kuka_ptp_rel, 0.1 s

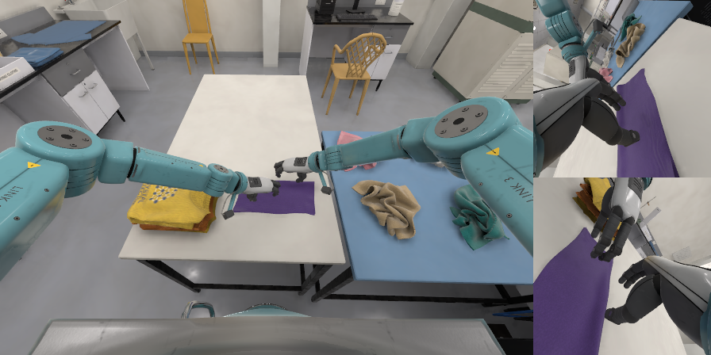R joints 90 15 -143 65 50 15 34, 566 -81 874, 27 8 -96, 29 94 16, 56, tips 15 11 124, 21 82 125, 4 82 125. L joints 82 19 -126 82 10 -7 61, 490 9 866, 25 -10 -96, -27 95 -17, 56, tips 15 -11 124, 21 -82 125, 4 -82 125. Torso joints 397. Base. Head 0 52. Camera 116 0 1447, 62 0 -79, 0 -100 0

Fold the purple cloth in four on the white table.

R: PTP_REL {A1 -1.12, A2 -2.40, A3 -0.23, A4 -4.46, A5 -8.11, A6 2.48, A7 7.19}
R: GRIP(56.3)
L: PTP_REL {A1 1.03, A2 -3.26, A3 -2.77, A4 -3.55, A5 0.53, A6 3.66, A7 0.12}
L: GRIP(56.5)
SET_torso({t1 -0.8})
